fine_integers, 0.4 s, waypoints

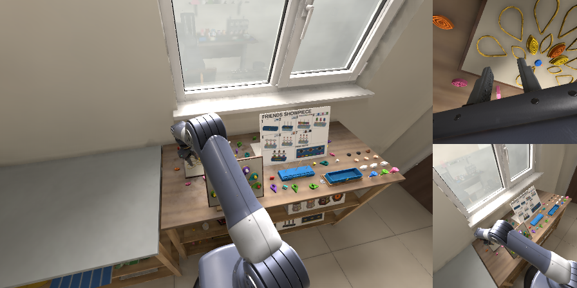R 621 158 65, -4 -19 -98, 74 -67 10, 40. Base. Camera 22 140 785, 69 -12 -71, -17 -98 0
62074,15770,6538,27326,11928,-1630,3968,0,0,0

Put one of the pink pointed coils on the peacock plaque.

53533,20141,5841,30789,5103,-90,3968,2,-6,-1
